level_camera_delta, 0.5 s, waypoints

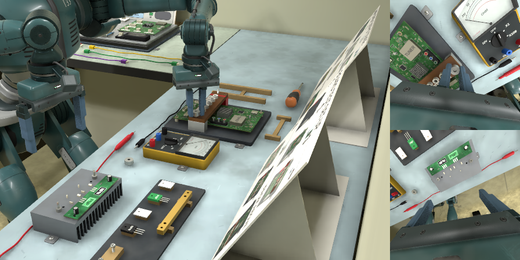R -270 453 868, 0 100 0, -61 0 -80, 110. L 2 547 1178, 0 100 0, -97 0 -25, 19. Base. Camera 1413, 0 46 89, 100 0 0

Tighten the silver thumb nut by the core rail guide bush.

R500500500 L500500500500424500515 B500500500
